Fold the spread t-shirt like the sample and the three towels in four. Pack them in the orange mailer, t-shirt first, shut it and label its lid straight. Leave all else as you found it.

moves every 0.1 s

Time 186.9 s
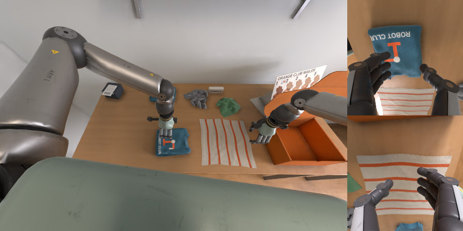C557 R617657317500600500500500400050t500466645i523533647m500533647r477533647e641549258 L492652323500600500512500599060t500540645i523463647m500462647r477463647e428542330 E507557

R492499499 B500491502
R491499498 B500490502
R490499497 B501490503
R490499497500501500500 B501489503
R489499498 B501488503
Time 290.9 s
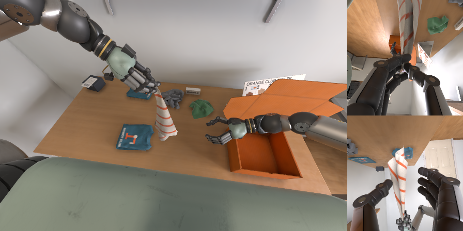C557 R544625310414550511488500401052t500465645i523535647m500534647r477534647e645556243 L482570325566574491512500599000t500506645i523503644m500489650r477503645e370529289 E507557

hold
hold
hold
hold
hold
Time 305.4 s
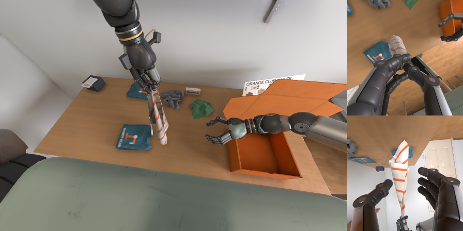C557 R544625310414550511488500401052t500465645i523535647m500534647r477534647e645556243 L482570325517599498579485440000t500505645i523503644m500489650r477503645e399497299 E507557

hold
hold
hold
hold
hold
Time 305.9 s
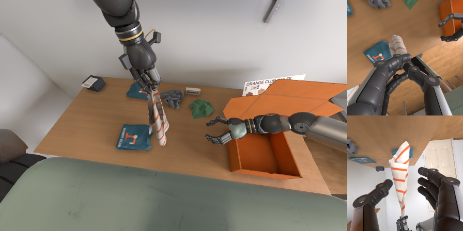C557 R544625310414550511488500401052t500465645i523535647m500534647r477534647e645556243 L482570325517599498579485440000t500505645i523503644m500489650r477503645e399497299 E507557

hold
hold
hold
hold
hold
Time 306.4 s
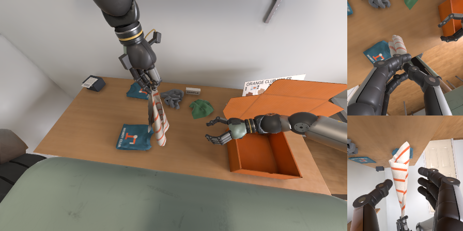C557 R544625310414550511488500401052t500465645i523535647m500534647r477534647e645556243 L482570325517599498579485440000t500505645i523503644m500489650r477503645e399497299 E507557

hold
hold
hold
L499499499499497500500
L499499499499494501500
L500499498499491502500
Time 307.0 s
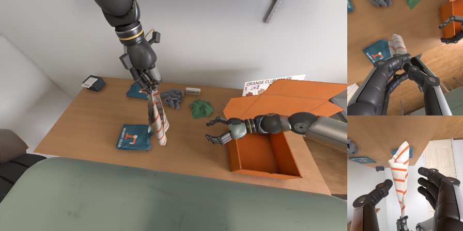C557 R544625310414550511488500401052t500465645i523535647m500534647r477534647e645556243 L482570325516599498582486445000t500505645i523503644m500489650r477503645e399497299 E507557

L501498498499488502500e507493498
L501498498498487502500e509489495
L500498498498486503500
L501499499498485503500
L501499499498484503500
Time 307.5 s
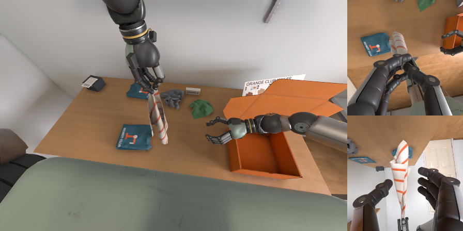C557 R544625310414550511488500401052t500465645i523535647m500534647r477534647e645556243 L483569325511599498594489469000t500505645i523503644m500489650r477503645e403493299 E507557

L501499499498484503500e511491498
L501499499498485503500e511487494
L500498498498485503500
L500498498498485503500
L501498499498485503500
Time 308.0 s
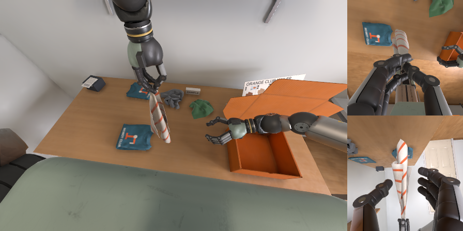C557 R544625310414550511488500401052t500465645i523535647m500534647r477534647e645556243 L484569325506600497600494498000t500505645i523503644m500489650r477503645e408489298 E507557

L501499499498484503500e510497502
L501499499498485503500e510493498
L501498499498485502500e510491495
L500498498499484502500
L500498498500485502500
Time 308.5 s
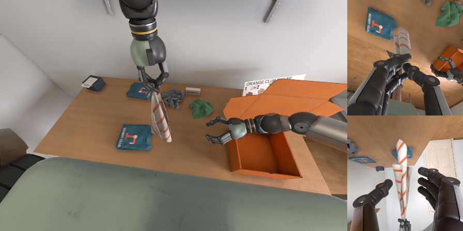C557 R544625310414550511488500401052t500465645i523535647m500534647r477534647e645556243 L485568325503600495597499525000t500505645i523503644m500489650r477503645e413486297 E507557

L500499498501485502500
L501499499501484502500
L501499499501484501500
L501498498502485501500
L500498498502485502500e505497499
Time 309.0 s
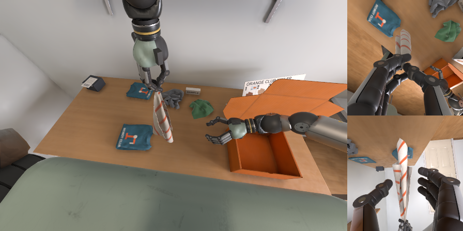C557 R544625310414550511488500401052t500465645i523535647m500534647r477534647e645556243 L486568325501600498585501553000t500504645i523503644m500489650r477503645e414486298 E507557

L500498498501484502500e508493495
L501498498501484501500e508491493
L501499499501485501500
L501499499501486501500
L500499499501488502500
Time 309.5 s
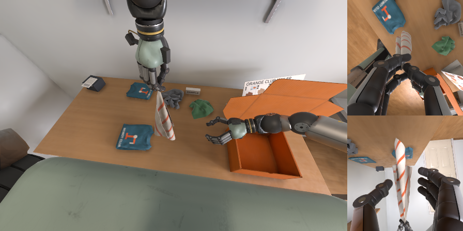C557 R544625310414550511488500401052t500465645i523535647m500534647r477534647e645556243 L487567325498600500564502576000t500504645i523503644m500489650r477503645e418483296 E507557

L500499499501490501500
L499499498501493501500
hold
L499499498500499500500
hold
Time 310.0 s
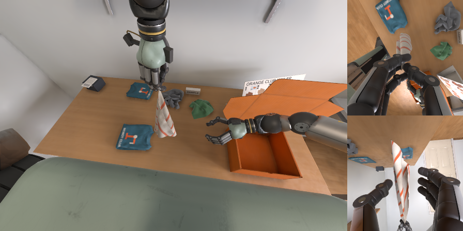C557 R544625310414550511488500401052t500465645i523535647m500534647r477534647e645556243 L487567324496600500557502582000t500504645i523503644m500489650r477503645e419483296 E507557

hold
hold
hold
hold
hold
